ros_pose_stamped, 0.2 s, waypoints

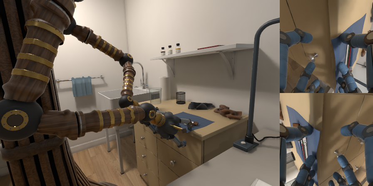R 521 -263 131, 78 10 -61, -51 65 -55, 89, tips 0 -55 179, 55 0 179, 0 55 179, -55 0 179. L 525 -105 131, 78 -13 -61, 54 63 56, 89, tips 0 54 179, 54 0 179, 0 -54 179, -55 0 179. Base. Camera 0 -781 494, 48 86 -18, 86 -50 -7
right_pose: {position: {x: 0.5208, y: -0.2635, z: 0.1307}, orientation: {x: -0.391, y: 0.808, z: -0.142, w: 0.417}}
right_gripper: {position: 0.0895}
right_thumb: {thumb_x: 0.0000, thumb_y: -0.0545, thumb_z: 0.1788}
right_index: {index_x: 0.0545, index_y: 0.0000, index_z: 0.1791}
right_middle: {middle_x: 0.0000, middle_y: 0.0545, middle_z: 0.1791}
right_ring: {ring_x: -0.0549, ring_y: 0.0000, ring_z: 0.1788}
left_pose: {position: {x: 0.5247, y: -0.1052, z: 0.1307}, orientation: {x: 0.410, y: 0.800, z: 0.134, w: 0.418}}
left_gripper: {position: 0.0892}
left_thumb: {thumb_x: 0.0000, thumb_y: 0.0544, thumb_z: 0.1788}
left_index: {index_x: 0.0544, index_y: 0.0002, index_z: 0.1787}
left_middle: {middle_x: -0.0002, middle_y: -0.0544, middle_z: 0.1790}
left_ring: {ring_x: -0.0547, ring_y: 0.0005, ring_z: 0.1787}
base: {forward: 0.0000, left: 0.0000, turn_left: 0.000}

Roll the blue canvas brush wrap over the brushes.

right_pose: {position: {x: 0.5164, y: -0.2632, z: 0.1307}, orientation: {x: -0.393, y: 0.811, z: -0.141, w: 0.410}}
right_gripper: {position: 0.0888}
right_thumb: {thumb_x: 0.0000, thumb_y: -0.0538, thumb_z: 0.1787}
right_index: {index_x: 0.0546, index_y: 0.0000, index_z: 0.1790}
right_middle: {middle_x: 0.0000, middle_y: 0.0546, middle_z: 0.1790}
right_ring: {ring_x: -0.0521, ring_y: 0.0024, ring_z: 0.1786}
left_pose: {position: {x: 0.5202, y: -0.1049, z: 0.1287}, orientation: {x: 0.412, y: 0.802, z: 0.134, w: 0.412}}
left_gripper: {position: 0.0881}
left_thumb: {thumb_x: 0.0000, thumb_y: 0.0539, thumb_z: 0.1794}
left_middle: {middle_x: -0.0002, middle_y: -0.0545, middle_z: 0.1790}
left_ring: {ring_x: -0.0502, ring_y: -0.0036, ring_z: 0.1778}
base: {forward: 0.0006, left: 0.0000, turn_left: 0.000}
